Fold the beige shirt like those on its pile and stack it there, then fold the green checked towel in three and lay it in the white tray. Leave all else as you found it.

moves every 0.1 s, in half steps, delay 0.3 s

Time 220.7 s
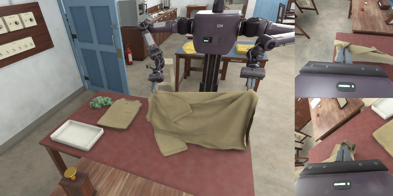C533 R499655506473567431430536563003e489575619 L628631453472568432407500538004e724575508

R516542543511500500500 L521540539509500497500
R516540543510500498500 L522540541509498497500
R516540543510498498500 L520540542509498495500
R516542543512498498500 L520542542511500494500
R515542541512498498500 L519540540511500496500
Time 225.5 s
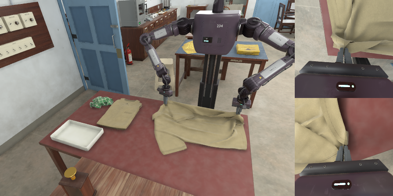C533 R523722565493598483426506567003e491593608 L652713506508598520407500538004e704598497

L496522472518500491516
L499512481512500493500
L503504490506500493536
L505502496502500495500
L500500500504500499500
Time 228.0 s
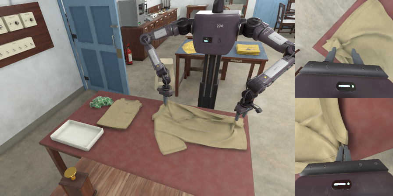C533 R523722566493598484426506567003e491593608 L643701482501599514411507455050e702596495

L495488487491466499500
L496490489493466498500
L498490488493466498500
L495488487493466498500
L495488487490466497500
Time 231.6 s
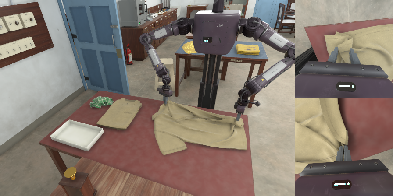C533 R523722566493598484426506567003e491593608 L650716499500600500447500415037e711601504

L495534504500494500497
L496536506500494500500
L496534506500494500500
L498528505498494501506
L497522503498494501500
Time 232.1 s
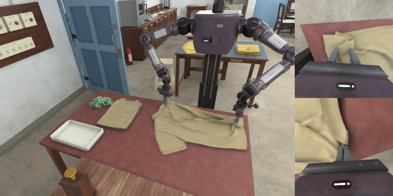C533 R523722566493598484426506567003e491593608 L649723499500600501450501413037e707605503

L499512503
L501504502
hold
hold
L503500501500500500492
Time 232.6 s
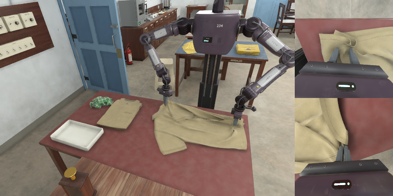C533 R523722566493598484426506567003e491593608 L648729500500600500455500411033e704608503

hold
hold
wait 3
L503500503500500500493
hold
hold
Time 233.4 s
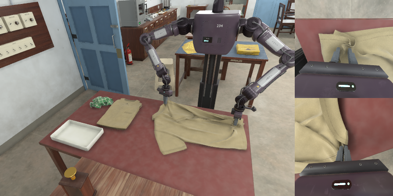C533 R523722566493598484426506567003e491593608 L648729500500600500455500411025e705608503

hold
L503502503502502499493
hold
L503500501500500500500
hold
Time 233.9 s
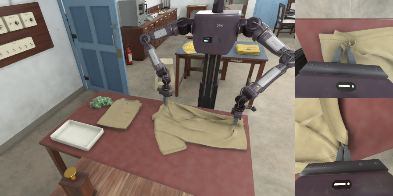C533 R523722566493598484426506567003e491593608 L648729500500600500454500411012e705608503

L503500501500500500495
hold
hold
L501502504
hold
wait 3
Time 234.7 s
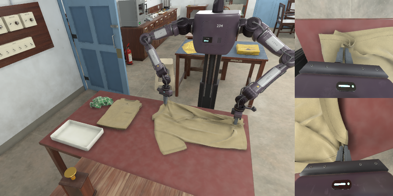C533 R523722566493598484426506567003e491593608 L648729500500600500454500411006e705608503

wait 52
L505488509500498500500
L510474515
L511470517500498500500
L511470517500496500495
L511470517500496500500
L511468517500496500500
L511468517
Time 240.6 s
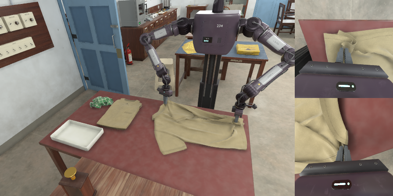C533 R523722566493598484426506567003e491593608 L650724503500600500456500410005e709605504

L511470517500498500500
L512476521500496500500
L513480525
L514480527500498500500
L514480527500498500500
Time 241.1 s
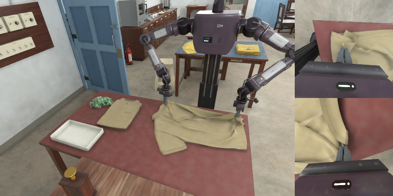C533 R523722566493598484426506567003e491593608 L653716507500600500459500409003e714600507

L514480527
L514480527500498500500
L516480526500496500500
L513482525
L508490516
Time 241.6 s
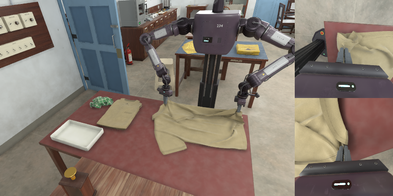C533 R523722566493598484426506567003e491593608 L656710514500600500461500408003e719596509

hold
hold
hold
hold
L503498501
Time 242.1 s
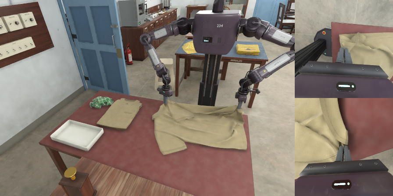C533 R523722566493598484426506567003e491593608 L658707518500600500462500407003e721594511

hold
hold
hold
hold
hold
L508504516
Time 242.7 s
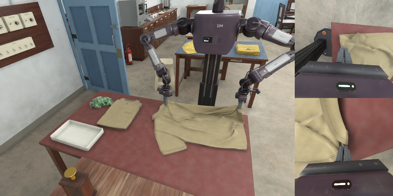C533 R523722566493598484426506567003e491593608 L658707518500600500462500408003e721594511

L515506529
L519508534
L519508535
L519508534
L518508532
L519508534
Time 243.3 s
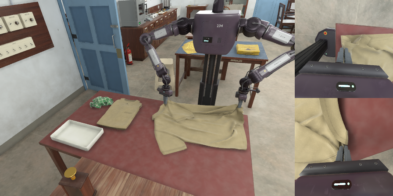C533 R523722566493598484426506567003e491593608 L662709525500600500462500408003e723593513

L519508534
L519508534
L519508534
L516512532e500502500
R501498502500500500500 L515516529
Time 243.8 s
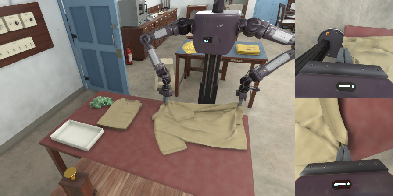C533 R523722566493598484426506567003e491593608 L666712534500600500462500407003e726592516

L516516526
L517518528
L517518528
L515516529
R499500503 L517518528
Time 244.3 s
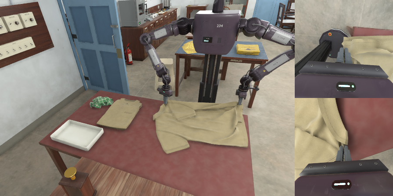C533 R523722566493598484426506567003e491593608 L670716541500600500462500407003e725594517

L519518527
L517518528
L516516526
L513510517
hold
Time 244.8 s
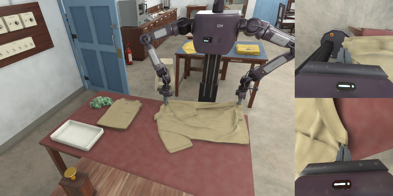C533 R524722566493598484426506567003e491593608 L673721549499600500462500407003e725598518

hold
L507500502
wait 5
L502488493496500500500
L498476484492500501500
L497472480490500502500
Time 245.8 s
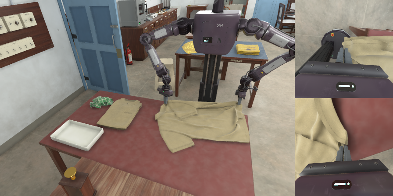C533 R524722566494598484426506567003e491593608 L674722551499600500462500407003e724599519

L495472481489500504500
L495472481489500504500
L494472479489500504500
L494470479489500504500
L492472479491500503500
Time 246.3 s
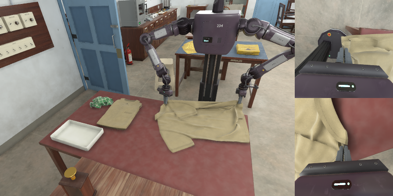C533 R524722566493598484426506567003e491593608 L673716546496600492462491408003e727594520

L492480477497500499500
L490488472507500495500
L491490469513500495500
L493488469515500494500
L491488471514500493500
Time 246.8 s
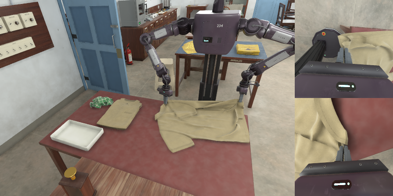C533 R524722566493598484426506567003e491593608 L670709540494599487463486408003e729589520

L491490471514500493500
L493490470514500493500
L493490470512500493500
L493500470512500493500
L492512473512500493500
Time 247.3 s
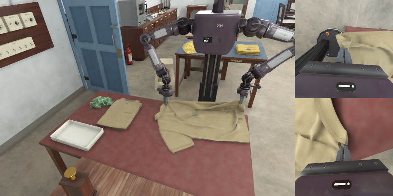C533 R523722566493598484426506567003e491593608 L667707532499600500462500407003e727588516

L493516475512500493500e469522469
L493516475513500495500
L493516475513500495500
L494516477512500493500
L493514475511500494500
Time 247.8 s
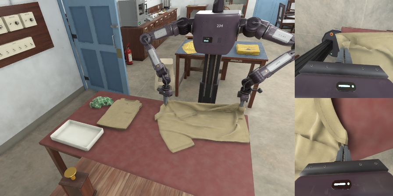C533 R523722566493598484426506567003e491593608 L665709524505599513462513408003e720593510

L493516475511500496500
L494520477511500496500
L495524481509500495500
L498528482507500495500
L498528482506500498500
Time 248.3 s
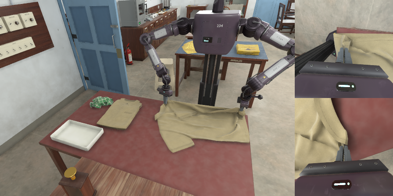C533 R523722566493598484426506567003e491593608 L662713516509597524464526411003e712599504

L498526484506500498500
L498526484508500497500
L498528482507500495500
L498526482505500496500
L498514490
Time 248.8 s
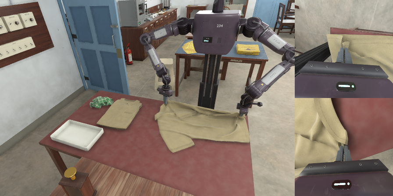C533 R523722566493598484426506567003e491593608 L661721511512594531465534413003e704605501

hold
hold
hold
L504500500500500500514
L503500501500500500511
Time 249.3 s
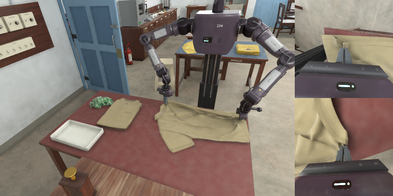C533 R523722566493598484426506567003e491593608 L660726508514593535465537414003e700608500

hold
L503498501
hold
L501498502500500500497
L501498502500500500493
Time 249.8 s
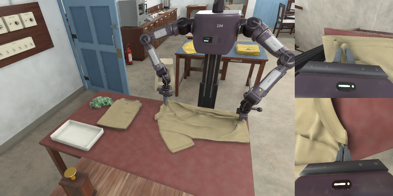C533 R523722566493598484426506567003e491593608 L660726508514593535465538414017e700608500

hold
L501500502500500500509
hold
hold
hold
L501500502500500500517
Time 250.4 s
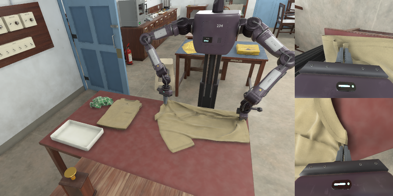C533 R523722566493598484426506567003e491593608 L660726508514593535465538414005e700608500

hold
L501498502
hold
L500498500500500500506
L499486496
L496468489500500500506
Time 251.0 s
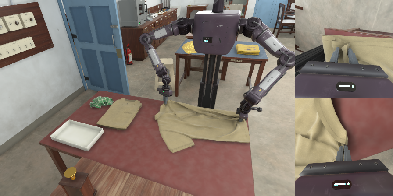C533 R523722566493598484426506567003e491593608 L660726508514593535465538414028e700608500

L496456484
L494452483
L499464496496500501500
L506482515491500503503
L511490530485500506500
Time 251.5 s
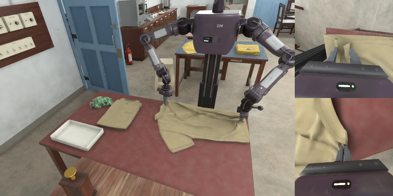C533 R523722566493598484426506567003e491593608 L659718505514593535465538414040e702604499

L514490538481500507503
L516490543480502510500
L515488546478500510500
L514488544476500511500
L513488540478500510504
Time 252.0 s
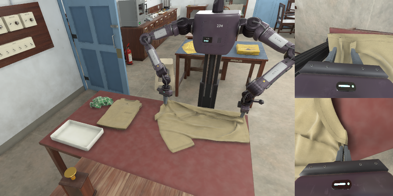C533 R523722566493598484426506567003e491593608 L661713512509597521463523410046e713599505

L512488538482500509500
L509490531483500506500
L508494521489500504500
hold
hold
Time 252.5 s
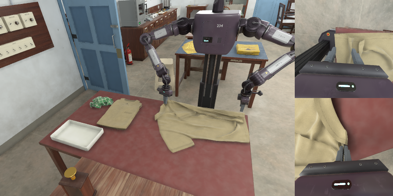C533 R523722566493598484426506567003e491593608 L664710522501600503462504408050e724592513

L501500502
hold
L499502498
L492510477
L485518452
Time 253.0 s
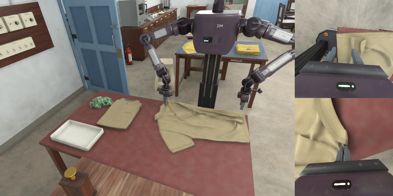C533 R523722566493598484426506567003e491593608 L665710523500600500462500407050e725591514

L478526436e468522471
L476530428500500500497
L476526434
L481520449
L492510473
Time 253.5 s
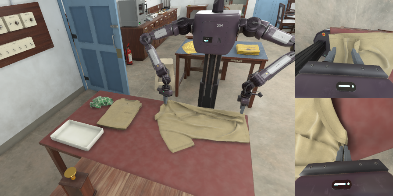C533 R523722566493598484426506567003e491593608 L661715512500600500462500408050e718596509

hold
hold
hold
hold
hold
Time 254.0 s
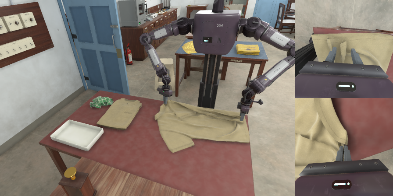C533 R523722566493598484426506567003e491593608 L658718503500600500462500408047e715598507

L499512503
L500524504500500500497
L501532504
L501536504
L500534504
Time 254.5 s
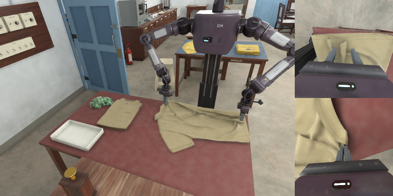C533 R523722566493598484426506567003e491593608 L658720503500600500462500407047e714600506

L500526504
L501514502
hold
hold
hold
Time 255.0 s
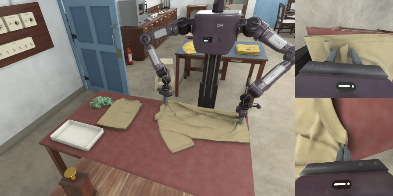C533 R523722566493598484426506567003e491593608 L658729503500600501462501408044e711605506

L503500501500500500490
hold
L501498502
hold
hold
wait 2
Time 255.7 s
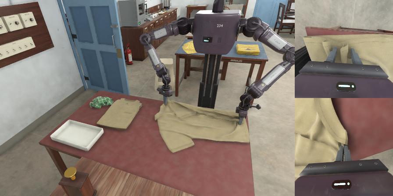C533 R523722566493598484426506567003e491593608 L658729503500600501462501408035e711605506

hold
L501500502498500501490
L501500502498500501490
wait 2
L501500502500500500490
L501500502500500500490
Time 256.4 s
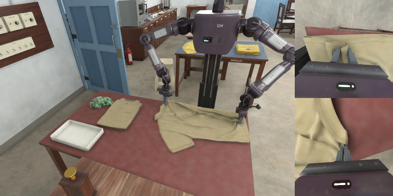C533 R523722566493598484426506567003e491593608 L658729503500600500462500408024e711605506

L501498502500500500503
hold
L502500499500500500494
hold
L501498502500500500494
L501498502
